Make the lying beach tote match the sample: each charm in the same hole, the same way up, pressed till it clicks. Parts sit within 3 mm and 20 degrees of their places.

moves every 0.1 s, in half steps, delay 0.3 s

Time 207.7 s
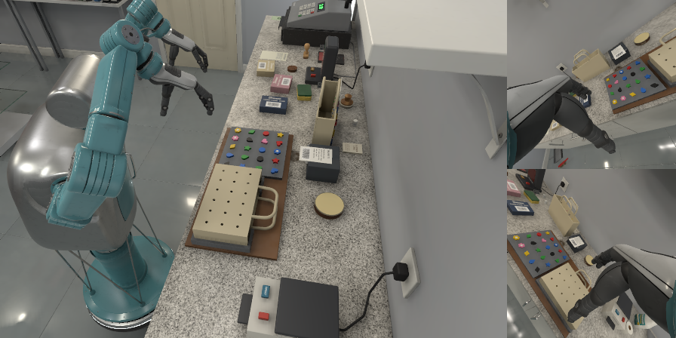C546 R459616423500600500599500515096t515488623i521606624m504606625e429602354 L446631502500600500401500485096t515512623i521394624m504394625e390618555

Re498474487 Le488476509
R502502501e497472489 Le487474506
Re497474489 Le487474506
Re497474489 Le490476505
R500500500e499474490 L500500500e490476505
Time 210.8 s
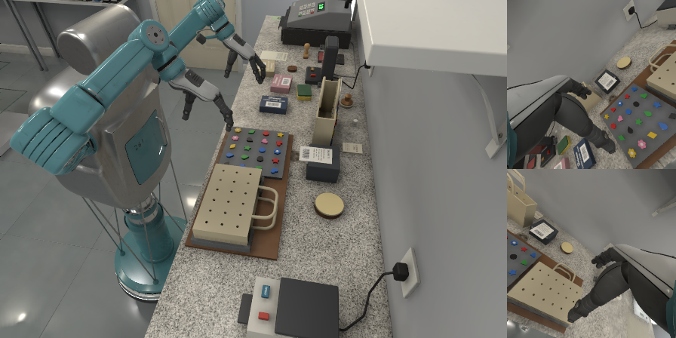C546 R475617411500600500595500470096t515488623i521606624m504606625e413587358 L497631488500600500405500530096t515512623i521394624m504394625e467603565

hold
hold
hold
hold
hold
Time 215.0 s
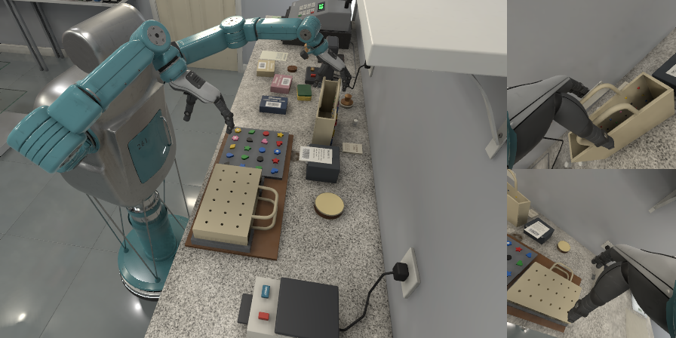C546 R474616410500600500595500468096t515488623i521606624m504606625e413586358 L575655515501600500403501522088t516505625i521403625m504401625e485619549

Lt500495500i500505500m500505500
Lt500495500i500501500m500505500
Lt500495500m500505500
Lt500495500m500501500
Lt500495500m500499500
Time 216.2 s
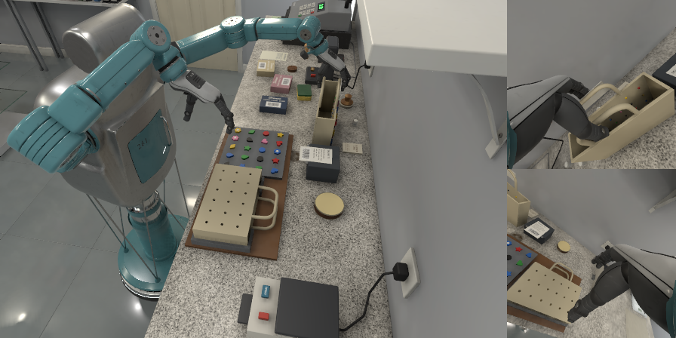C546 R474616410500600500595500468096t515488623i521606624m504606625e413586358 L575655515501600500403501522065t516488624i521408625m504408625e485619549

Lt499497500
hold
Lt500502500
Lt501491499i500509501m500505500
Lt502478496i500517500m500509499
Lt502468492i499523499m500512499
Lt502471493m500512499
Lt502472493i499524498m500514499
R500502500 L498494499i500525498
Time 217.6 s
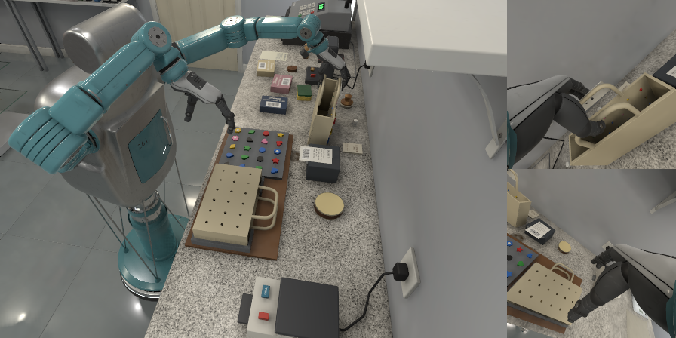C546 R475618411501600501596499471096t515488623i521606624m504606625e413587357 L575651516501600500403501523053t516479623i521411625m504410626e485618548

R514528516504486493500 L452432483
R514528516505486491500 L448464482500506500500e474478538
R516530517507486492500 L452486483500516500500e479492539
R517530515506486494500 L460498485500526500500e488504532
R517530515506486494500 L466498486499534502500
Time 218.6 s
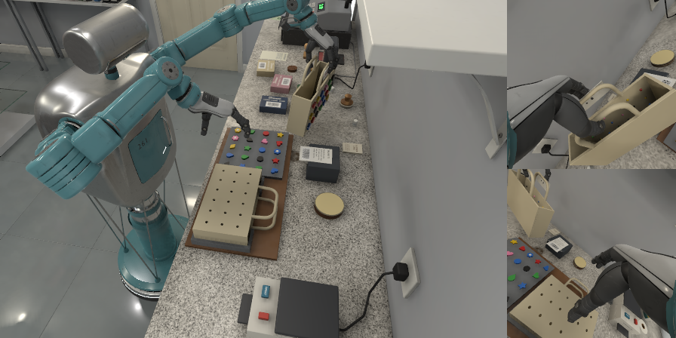C546 R484633420511599513599489494096t515488623i521606624m504606625e418599351 L557632509501600500414501551053t516479623i522411625m504410626e479611555

R516528517507486492500 L468496488501538503500
R516528517507486492500 L466496486500538500500
R517530515507488492500 L466496486500536500500
R517530515506488494500 L468496488500536500500e500498500
R515530514506486494500 L468496488500536500500e501496498
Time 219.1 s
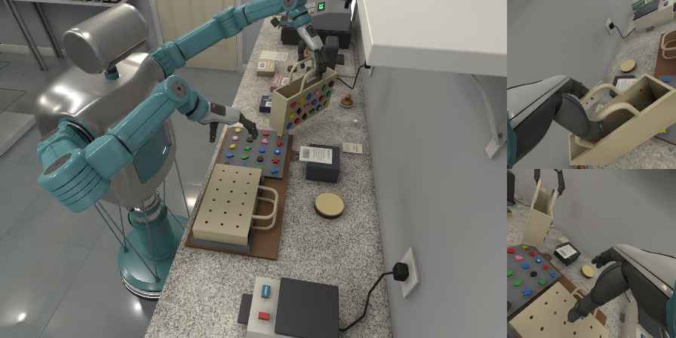C546 R489640424515597519598483507096t515488623i521606624m504606625e421606349 L549632505501600500437501578053t515479623i522411625m504410626e479614558

R515530514507486492500 L468496488500536500500
R517528515507486492500e507520497 L466498486501536503500
R516528517504486493500e510522499 L466496486501538503500
R516528517504486493500e511528497 L468498488500538500500
R517530515507486492500e510530499 L468498488500536500500
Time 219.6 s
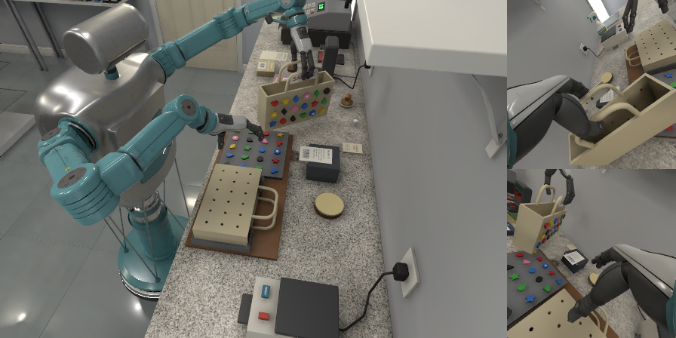C546 R494648429518595527596476517096t515488623i521606624m504606625e424613348 L540632502501600500466500594053t515479623i522411625m504410626e479615558

R517530515507486492500 L466496486500536500500
R517530515507486492500 L466496486500536500500
R517530515506486494500 L466496486502536501500
R517530515506488494500 L468498488501536503500
R515528514504488493500 L468496488499538502500
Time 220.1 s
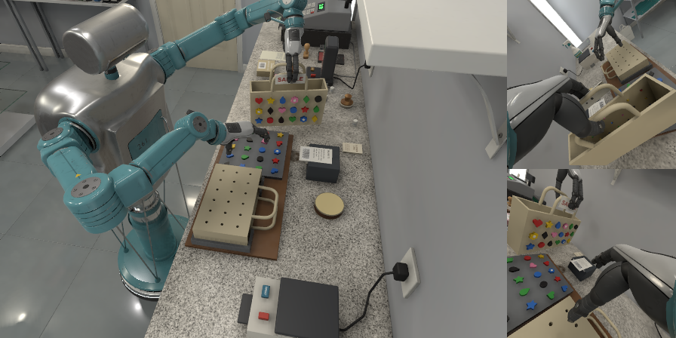C546 R498656433520592534591469528096t515488623i521606624m504606625e426620348 L531632498501600499500501600053t515479623i522411625m504410626e481615556

R513524513504488493500 L466496486500538500500
R512520512506490494500 L466496486500536500500
R510518511505492496500 L468498488500536500500e507494485
R508514507502494497500 L470498489502534501500e505492484
R505508503501496498500 L481496493502522501500
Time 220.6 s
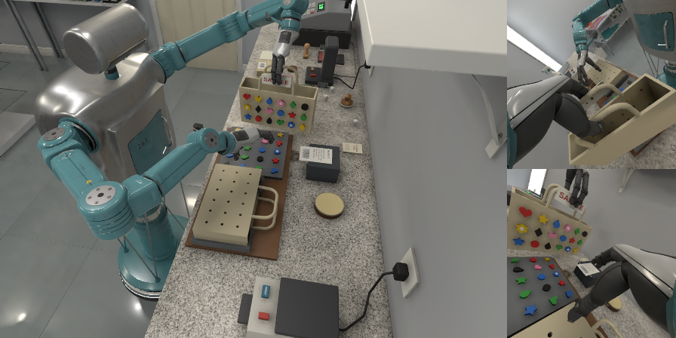C546 R502663437521589541585463537096t515488623i521606624m504606625e429627349 L523632495500600499534500594053t515479623i522411625m504410626e483616552

hold
L498496499
hold
R497500501
hold
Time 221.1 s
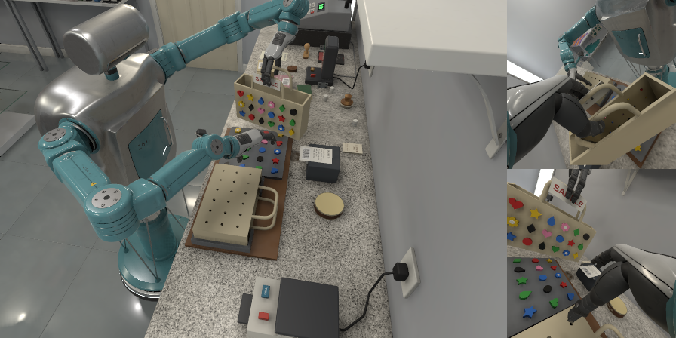C546 R504665438521588542584461539096t515488623i521606624m504606625e430629349 L518632493500600500549500587053t515478623i522411626m504410626e484615550

R497500493499500497500 L508496502500492500500
R493498481500502493500 L521496508500476500500
R486496468500504488500 L529496513500466500500
R481494458500506484500 L531498514501462498500
R478494452500506481500 L532496512501462498500
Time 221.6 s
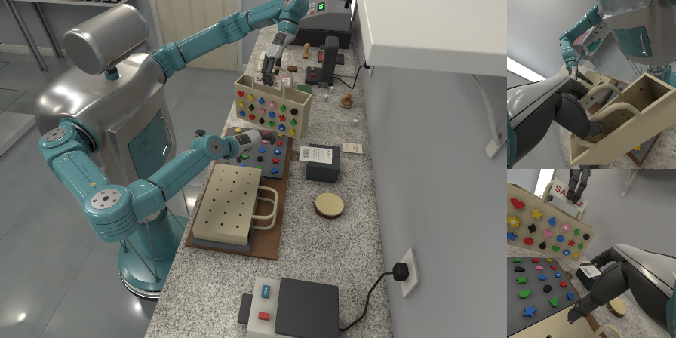C546 R503665436524588542583459539096t515488623i521606624m504606625e429630348 L521632494499600500542500591053t515478623i522411625m504410626e483615551

R477496449498506480500 L532496512500462500500
R477494446498506480500 L532496512498462499500
R476494443499508478500 L532496512499462497500t503477495i498523498
R476496443499508478500 L532496512501464498500e492490509
R476498443499506478500 L532496512500464500500e493488508
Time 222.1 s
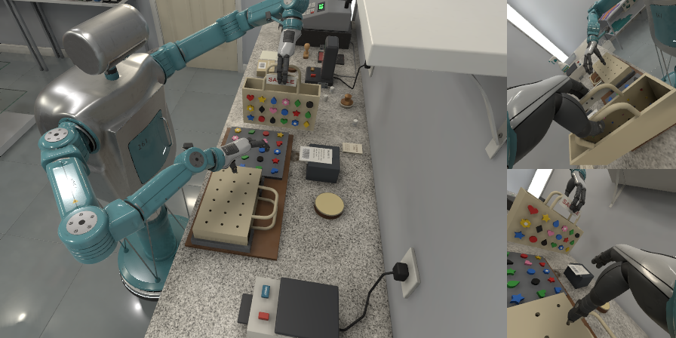C546 R498663424540583539577446534096t515488623i521606624m504606625e415637339 L529632498500600500508500600053t515478623i522411625m504410626e482616554

R475500445498506480500e430542481 L532496512500462500500
R475502445498508480500e430552488 L532496512500462500500
R476502443499508478500e428548491 L532496512499464497500
R478502444499506478500e428546496 L532498512499464497500
R478504444498506480500e430540500 L532496512500462500500t500477495
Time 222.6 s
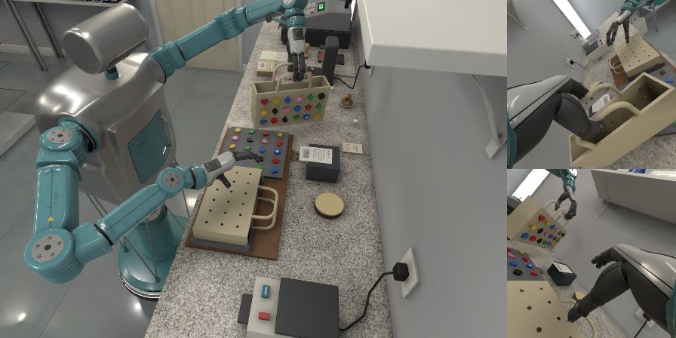C546 R493662408558573535567432530096t515488623i521606624m504606625e397648333 L538632501500600500474500597053t516479623i520411625m504410625e480614557

R477506442498506485500e432530503 L532494512500462500500
R477506442499504490500e438514502 L532496512500462500500
R478506440e444492499 L532496512500464500500
R478508440e448478497 L532498512500464500500
R479508438 L533494511501462498500
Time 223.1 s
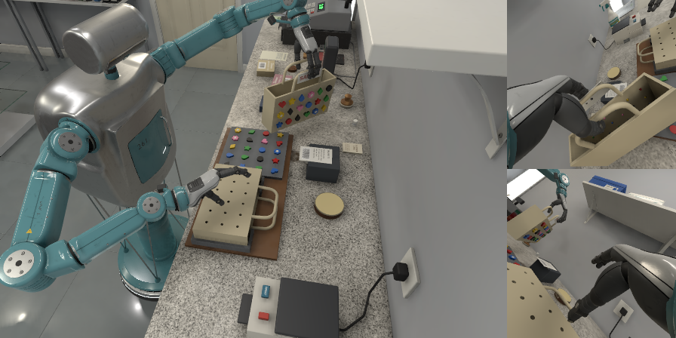C546 R487663393571564531557423528096t515488623i521606624m504606625e378656332 L547632504500600499443501582053t515479623i520411625m504410625e479613557

R478508440 L532496512501462498500
R479510438 L532496512501464498500
R479512438 L532498512500464500500
R478512440 L532496512500462500500
R477514442 L532496512500462500500
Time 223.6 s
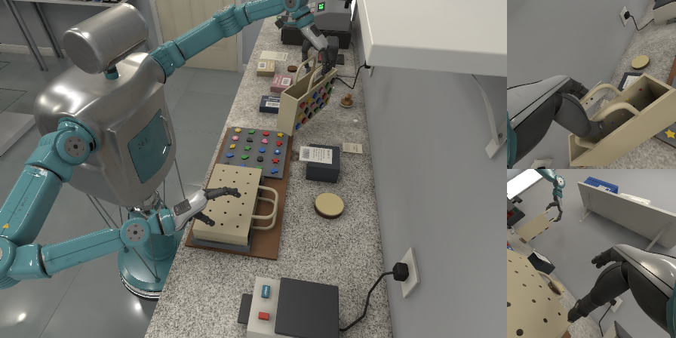C546 R481665376571563530557423528096t515488623i521606624m504606625e366648332 L556632508501600500418500558053t515479623i520411625m504410625e480611555

R479514443 L532496512501462498500
R481512446 L537496513501468498500
R482510452 L545496515500478500500
R484510460 L548514517500488500500
R489508468 L547544519
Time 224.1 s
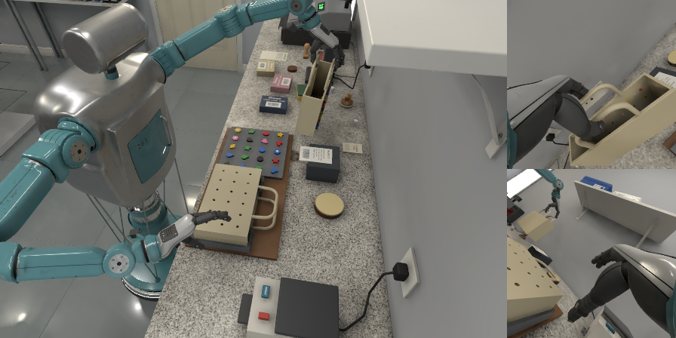C546 R476668361571563531557422528096t515488623i521606624m504606625e361636332 L566632512501600500404501527053t515479623i520411625m504410625e482609549

R492506479 L536568515
L516580508e506534518
L503572502e497528528
L497550501e495520523
L498530499e499516513
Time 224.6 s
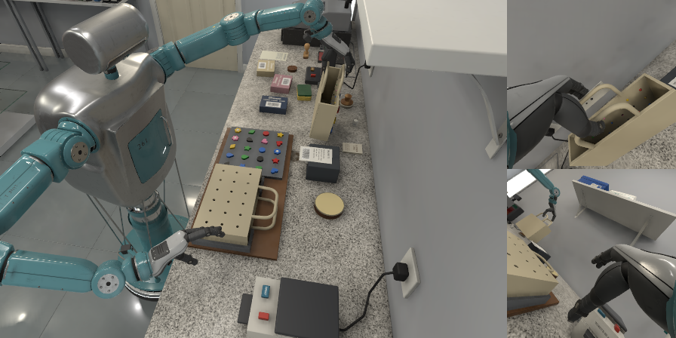C546 R473670354571563530557423528096t515488623i521606624m504606625e361632332 L576645515500600500402500522053t515479623i520411625m504410625e486615544

L498520499e499512509
L498512499e500504504
Lt500477495i500523498m501513497e499500502
hold
hold
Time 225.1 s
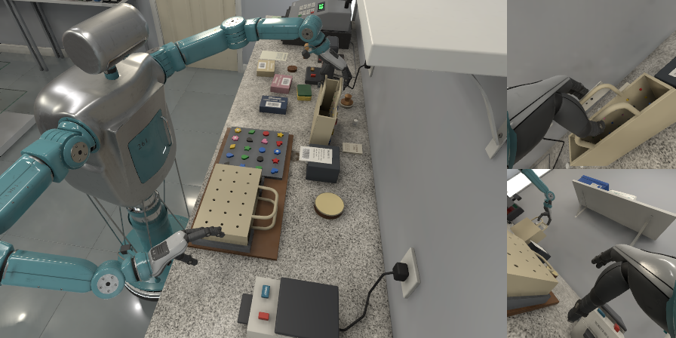C546 R473670354571563530557423528096t515488623i521606624m504606625e361632332 L576655515501600500402501522053t515479623i520411625m504410625e486619548

hold
hold
hold
hold
L498494499
hold
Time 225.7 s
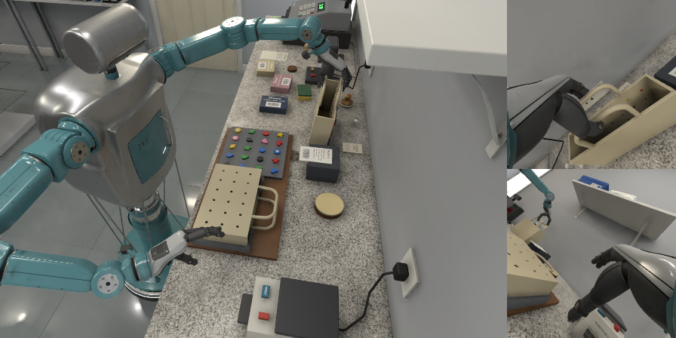C546 R473670354571563530557423528096t515488623i521606624m504606625e361632332 L576655515501600500402501522053t514479623i521411625m504410625e486619548

Lt503477495
hold
hold
L498498499
L498500499
L499500502
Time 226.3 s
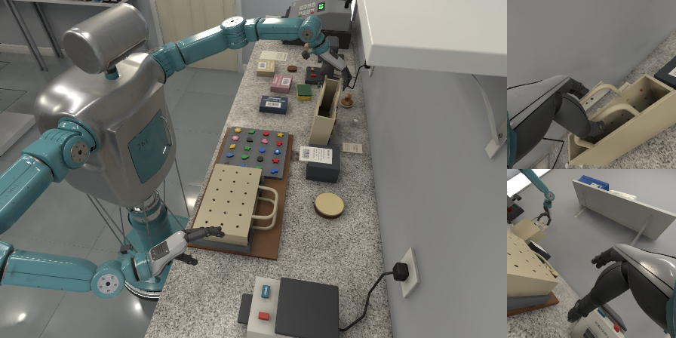C546 R473670354571563530557423528096t515488623i521606624m504606625e361632332 L576655515501600500402501522053t515479623i521411625m504410625e486619547

L499500502
L500500500
L500502500
L500504500
L500496500
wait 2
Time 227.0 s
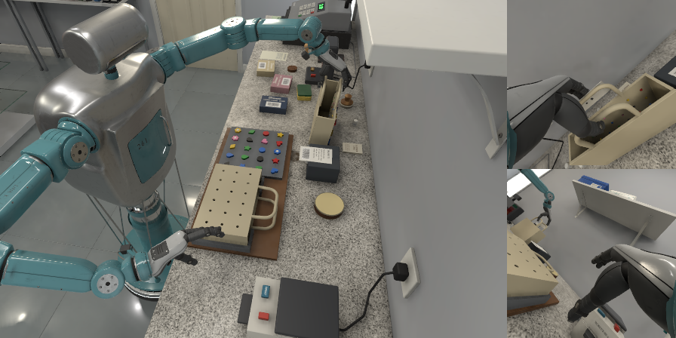C546 R473670354571563530557423528096t515488623i521606624m504606625e361632332 L576656515501600500402501522053t515479623i521411625m504410625e486619548

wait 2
L498498499
L498500499t501486498i500513500m500508499
Lt500498500i500502500m500501500
Lt500501500i500499500m500499500
Lt500501500i500499500m500499500
Lt500501500i500498500m500498500
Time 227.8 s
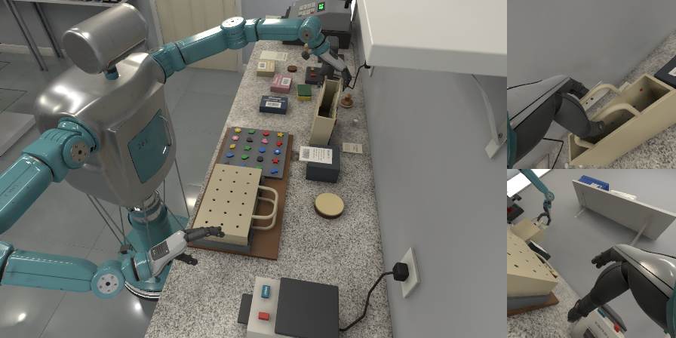C546 R473670354571563530557423528096t515488623i521606624m504606625e361632332 L576655515501600500402501522054t515479623i521411625m504410625e486619548

Lt500501500i500498500m500498500
Lt500511501i500493500m500493500
Lt501524500i500488499m500488500
Lt501532498i500488499m500488500
Lt502531493
Lt502521492
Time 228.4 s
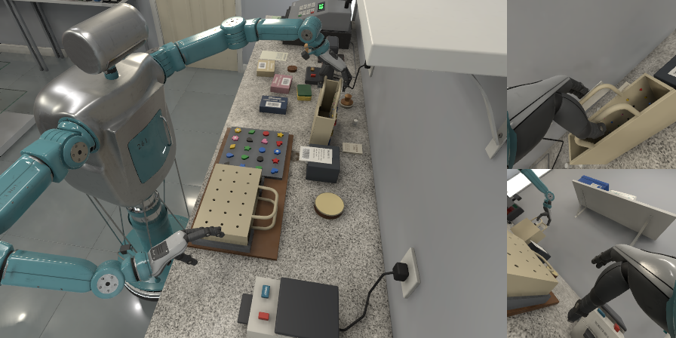C546 R473670354571563530557423528096t515488623i521606624m504606625e361632332 L576655515501600500402501522069t514488624i521404625m504404625e486619548

Lt500502499
L499488502t500492504
L499460502t499490505
L495434497
L482420487
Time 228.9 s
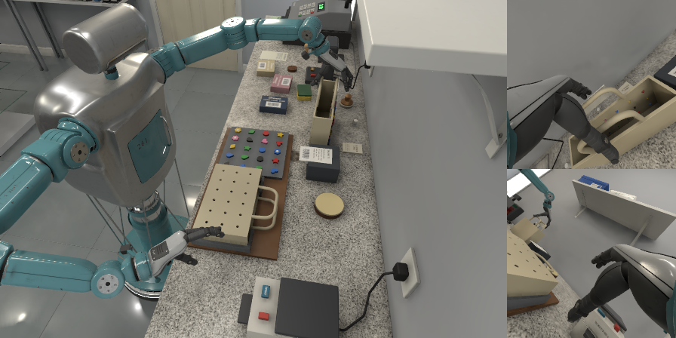C546 R473670354571563530557423528096t515488623i521606624m504606625e361632332 L576655515501600500402501522096t516521619i521394624m504394625e486619548

L466428475
L442460458
L423490446e474486547
L416504442e473490544
L419506441e482494529
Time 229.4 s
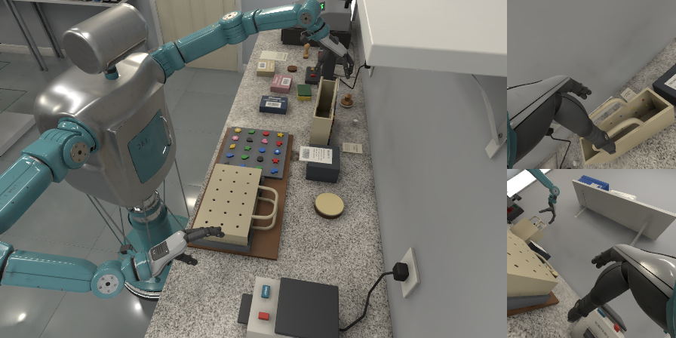C546 R473670354571563530557423528096t515488623i521606624m504606625e361632332 L570639511501600500402501522096t515513623i521394624m504394625e483612548

L425506445e486494519
L440502457
L467502478
hold
hold
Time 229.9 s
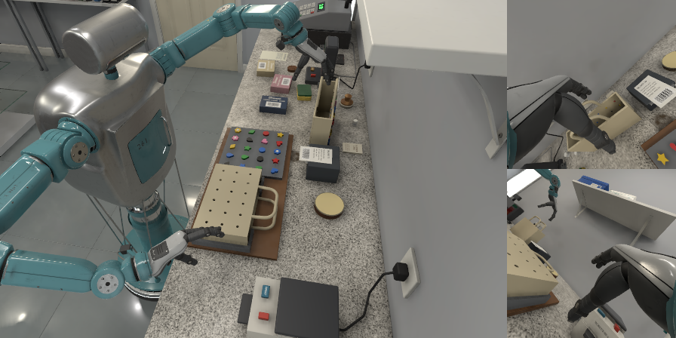C546 R473670354571563530557423528096t515488623i521606624m504606625e361632332 L550639497502600500402501522096t515513623i521394624m504394625e479610556

hold
hold
hold
L503502499
hold
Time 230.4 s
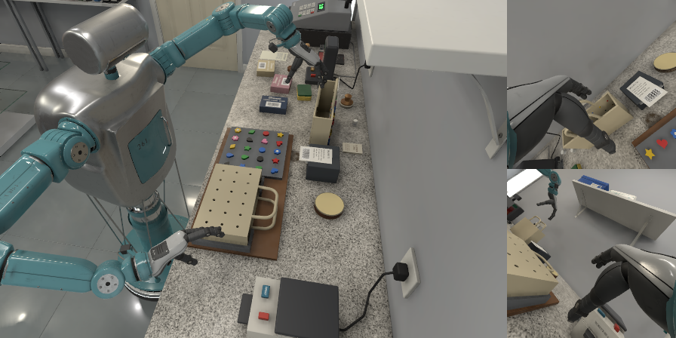C546 R473670354571563530557423528096t515488623i521606624m504606625e361632332 L547639495501600500402501522096t515513623i521394624m504394625e479610556

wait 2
L498500499
L497504493500504500500
L492510486502508501500e507510497
L488518477503514502500e513524494
L483526466504522505500e515528490
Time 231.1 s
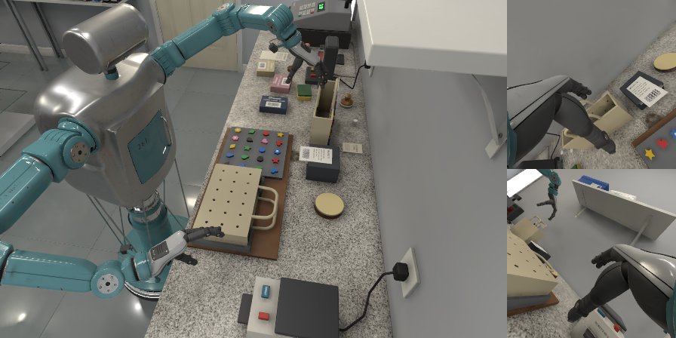C546 R473670354571563530557423528096t515488623i521606624m504606625e361632332 L547640495501600500403501522096t515513623i521394624m504394625e479610556

L477534460504528505500e518538490
L470536456502532504500e520548491
L468538457502534504500e518560490
L467540461502534504500e516562489
L468540469501534503500e512566491
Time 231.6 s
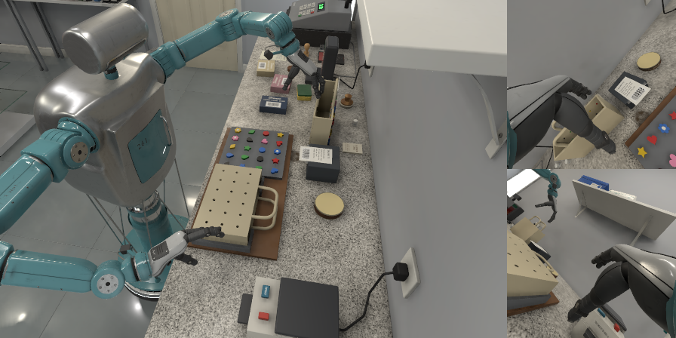C546 R473670354571563530557423528096t515488623i521606624m504606625e361631332 L543646487498600503408497540096t515513623i521394624m504394625e483619553

L469538479499534502500e509574494
L473536486497530501500e505578496
L477532495496526500500e498572499
L479530504496522500500e492568502
L483526508494518499500e489560503
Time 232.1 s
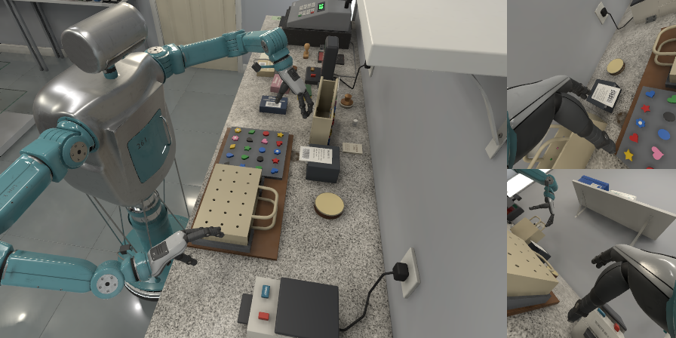C546 R473670354571563530557423528096t515488623i521606624m504606625e361632332 L534656478498600505426495567096t515513623i521394624m504394625e486637551

L487522513496514500500e489552503
L493520515498510499500e489542503
L495514511498506499500e492530502
L496508507e495520501
L498504503500502500500
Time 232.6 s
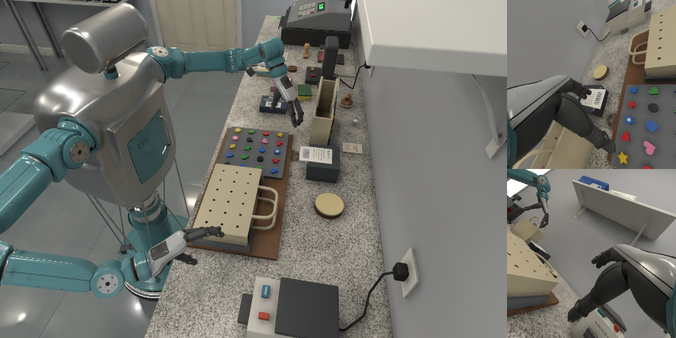C546 R473670354571563530557423528096t515488623i521606624m504606625e361632332 L529663480499600501438499579096t515513623i521394624m504394625e483652552

hold
hold
B499499501
B494491509
B485478523
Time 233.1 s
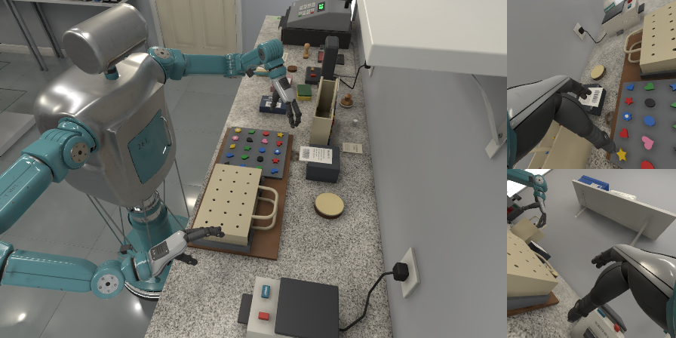C546 R473670354571563530557423528096t515488623i521606624m504606625e361631332 L529665481500600500440500580096t515513623i521394624m504394625e483655552

B477466535
B474460541
B475461540
B479469532
B488482519
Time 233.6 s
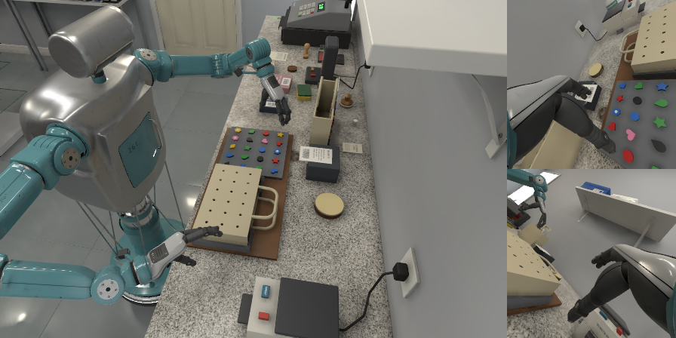C546 R471670353568563537554422533096t515488623i521606624m504606625e362631320 L514665485500600500433500574096t515513623i521394624m504394625e462655551

hold
hold
hold
hold
hold
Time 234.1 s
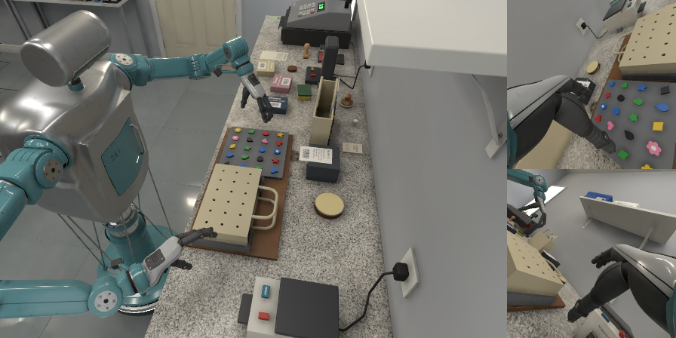C546 R470670352565563541552423537096t515488623i521606624m504606625e363631313 L505665487500600500428500569096t515513623i521394624m504394625e448655550

hold
hold
hold
hold
hold
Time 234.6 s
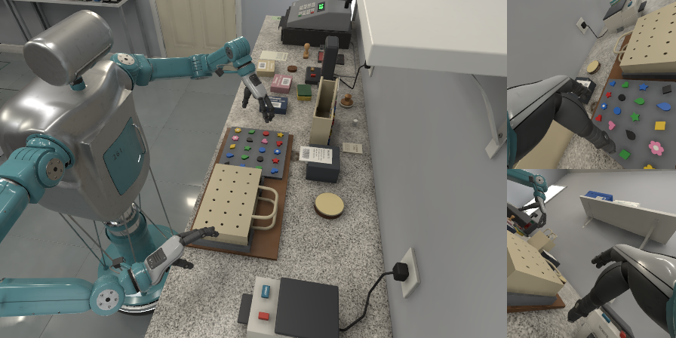C546 R470670352565563541552423537096t515488623i521606624m504606625e363631313 L505665487500600500428500570096t515513623i521394624m504394625e448655550

Li498500500m500513501
Li496500500m500543488
Li495500500m501558464
Li496500500m502545455
Lm502521465
hold
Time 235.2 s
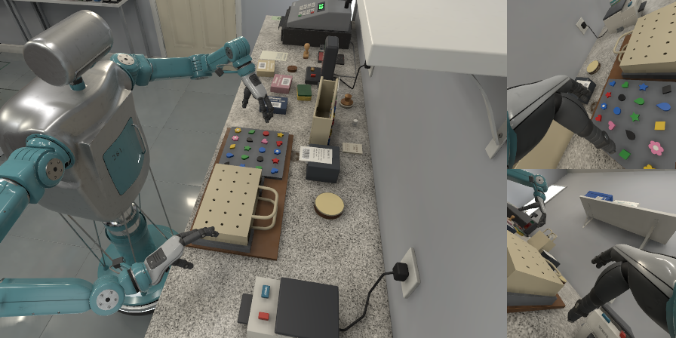C546 R470670352566563541552423537096t515488623i521606624m504606625e363631313 L505665487500600500428500570089t515513623i519394624m504423621e448655550

Lm500502493
Lm500501495
L490508494500504500500t500495502i500510502m500500496
L470522480500510500500t500489501i500515501
L454536468500516500500t500489501i500516497
